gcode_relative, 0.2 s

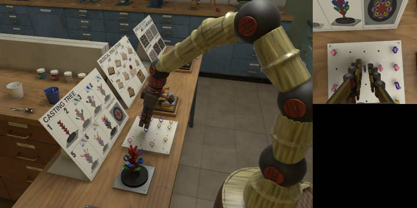R 534 -260 914, 24 0 -97, 0 -100 0, 15. Base. Camera 281 589 1594, 19 -81 -55, -97 -23 0

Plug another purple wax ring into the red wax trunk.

G91 G1 X-0.1 Y0.5 Z-6.6
